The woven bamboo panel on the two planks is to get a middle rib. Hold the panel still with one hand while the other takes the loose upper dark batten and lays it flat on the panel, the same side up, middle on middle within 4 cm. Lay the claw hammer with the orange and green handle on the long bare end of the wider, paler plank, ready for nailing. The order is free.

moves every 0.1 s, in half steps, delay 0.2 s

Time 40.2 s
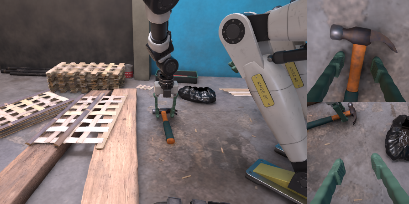C525 R586576496441581506508498600050e687483538 L513632489499599514600500507050e503499427

hold
L500500500500498500460
L500502500500498500460
L500500500500500500460
L500500500500500500460
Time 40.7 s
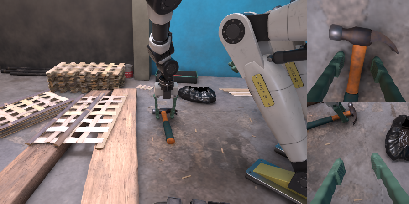C525 R586576496441581506508498600050e687483538 L513633489499599514600500508050e505499428

L500500500500500500469
hold
hold
hold
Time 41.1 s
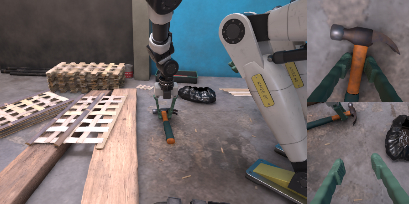C525 R586576496441581506508498600050e687483538 L513633489499599514600500508024e505499428

L500476500
L500448500
L496424502
L498408498
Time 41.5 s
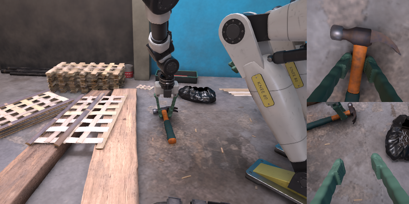C525 R586576496441581506508498600050e687483538 L513630489498599514600500508023e502499427

L490406477
L479418452
L471450424500500500500
L465482407
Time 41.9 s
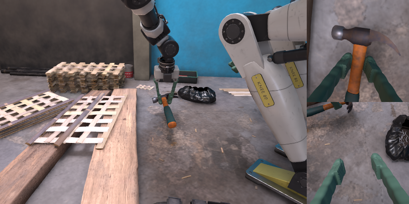C525 R586576496441581506508498600050e687483538 L512611485499599514600500508022e486495417

L464498397498500502500
L462498397
L464500395
L462500397
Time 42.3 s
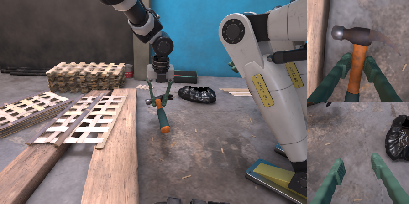C525 R586576496441581506508498600050e687483538 L505607465497599514600502508022e474492399

L464500397500500502500
L462498397
L464500395
L464500397500500502500
